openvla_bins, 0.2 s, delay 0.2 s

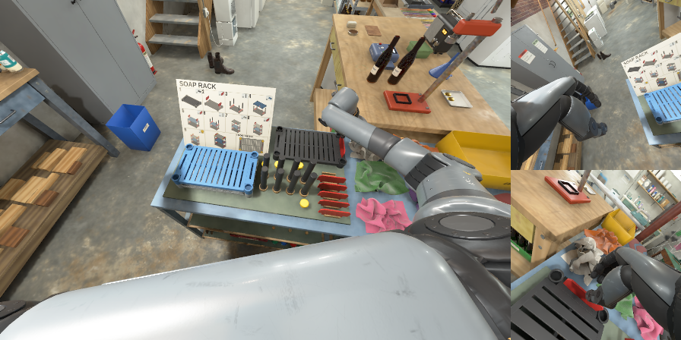R 412 -153 772, 2 51 86, 100 0 -3, 25, tips 17 26 124, 25 68 125, 6 67 125, -13 41 63. L -452 -157 277, 0 52 86, 17 84 -51, 20, tips 17 -21 123, 26 -71 125, 6 -44 75, -13 -40 67. Base. Head -10 59. Camera 705, 0 -52 -86

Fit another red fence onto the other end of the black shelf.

126 125 127 128 112 105 67 128 128 128 128 128 128 128 128 128 128 128 128 128 128 128 128 128 128 53 128 128 128 128 128 128 128 128 128 128 128 128 128 128 128 128 128
